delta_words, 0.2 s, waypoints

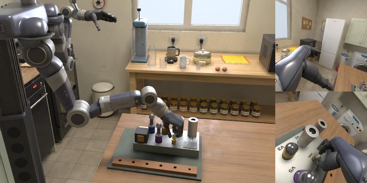R 151 694 1020, 0 100 0, 100 0 3, 8, tips 17 32 125, 16 65 125, 6 45 69, -10 42 62, -21 41 55. L -176 286 1519, 67 55 -50, -73 38 -57, 96, tips 15 12 123, 21 -106 124, 4 -106 125, -13 -107 122, -28 -104 102. Base. Camera 797, -1 42 91, 100 2 0

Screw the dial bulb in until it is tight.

R up 1 cw 1 close 3t488503500i511497500m500500499r500500499l500500500 L right 1 B501500500
